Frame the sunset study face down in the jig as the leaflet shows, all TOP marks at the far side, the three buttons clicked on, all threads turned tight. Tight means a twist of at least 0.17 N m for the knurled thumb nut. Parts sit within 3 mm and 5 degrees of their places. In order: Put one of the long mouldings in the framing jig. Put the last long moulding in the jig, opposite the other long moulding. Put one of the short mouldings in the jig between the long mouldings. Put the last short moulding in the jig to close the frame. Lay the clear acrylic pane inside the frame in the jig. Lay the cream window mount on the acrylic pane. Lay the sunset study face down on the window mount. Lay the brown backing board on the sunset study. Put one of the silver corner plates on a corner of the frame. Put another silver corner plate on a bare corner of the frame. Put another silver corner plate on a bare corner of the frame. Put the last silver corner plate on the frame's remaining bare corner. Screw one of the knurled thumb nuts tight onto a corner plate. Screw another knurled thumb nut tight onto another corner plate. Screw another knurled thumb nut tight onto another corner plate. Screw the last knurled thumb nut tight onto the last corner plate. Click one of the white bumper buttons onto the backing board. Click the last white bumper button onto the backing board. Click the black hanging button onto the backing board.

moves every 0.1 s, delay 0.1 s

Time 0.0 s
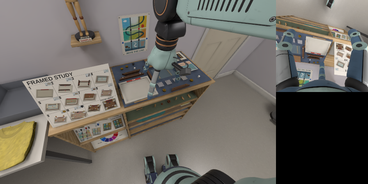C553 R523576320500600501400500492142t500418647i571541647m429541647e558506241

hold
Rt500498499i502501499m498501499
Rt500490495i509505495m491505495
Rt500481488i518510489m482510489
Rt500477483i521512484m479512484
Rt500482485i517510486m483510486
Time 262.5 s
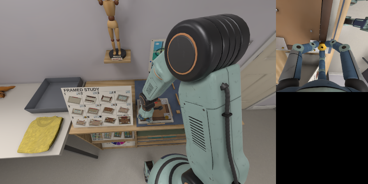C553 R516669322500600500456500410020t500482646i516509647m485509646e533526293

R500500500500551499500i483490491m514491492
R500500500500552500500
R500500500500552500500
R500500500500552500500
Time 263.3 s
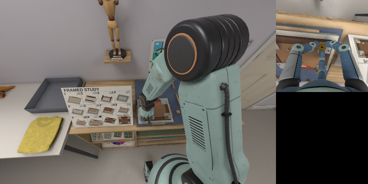C553 R516670322500600500410500544019t500482646i515509646m485509646e532526293

R500500500500552500500
R500500500500551500500
R500500500500552500500
R500500500500552500500
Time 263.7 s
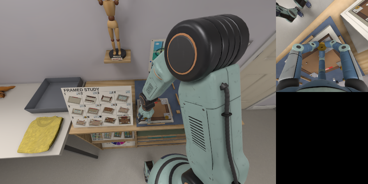C553 R516670322500600500467500594019t500482646i515509646m485509646e532526293

R500500500500551499500
R500500500500551499500
R500500500500548500500t500509496i488492493m511494494
R500500500500530500500t500503499i496497498m504498498
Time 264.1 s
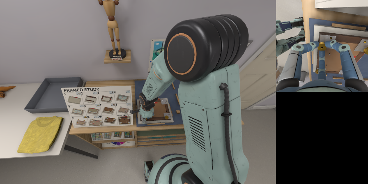C553 R516670322500600500543500590019t500482646i515509646m485509646e532526293

R500500500500510500500t500499500i501500500m499500500
Rt500497500i502502500m497501500
Rt500496500i503502500m496502500
R500500500500500500500
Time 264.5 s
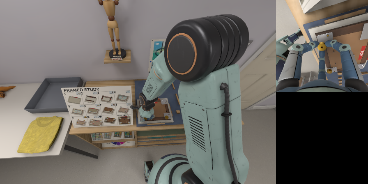C553 R516670322500600500565500576023t500480646i517509647m483510646e532526293

Ri503502500m499501500
Rt500499500m499501500
Rt500499500
Rt500499500
hold
Rm499500501
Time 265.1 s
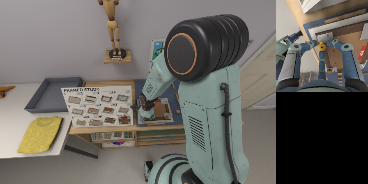C553 R516670322500600500565500576031t500477646i520512647m480512646e532526293

hold
R500500500500496500500
R500500500500476500500
R500500500500455500500
R500500500500445500500
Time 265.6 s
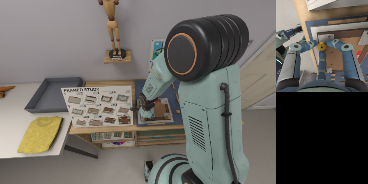C553 R516670322500600500535500594031t500477646i520512647m479512647e532526293

R500500500500443500500
R500500500500443501500
R500500500500443501500
R500500500500443500500
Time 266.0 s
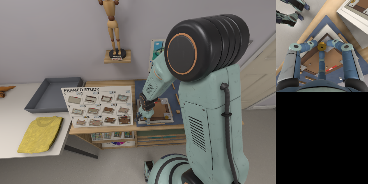C553 R516670322500600500461500592031t500477646i520512647m479512647e532526293

R500500500500443500500
R500500500500443500500
R500500500500443500500
R500500500500443500500
